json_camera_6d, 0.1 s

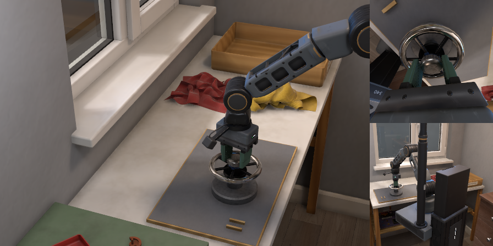R 133 90 1551, 1 85 53, -80 -31 51, 43. Base. Camera 1018, -1 -85 -53
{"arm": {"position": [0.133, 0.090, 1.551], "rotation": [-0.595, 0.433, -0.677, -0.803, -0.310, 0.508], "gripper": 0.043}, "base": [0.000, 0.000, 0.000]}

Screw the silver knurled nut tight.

{"arm": {"position": [0.133, 0.090, 1.551], "rotation": [-0.901, 0.236, -0.364, -0.433, -0.481, 0.762], "gripper": 0.032}, "base": [0.000, 0.000, 0.000]}
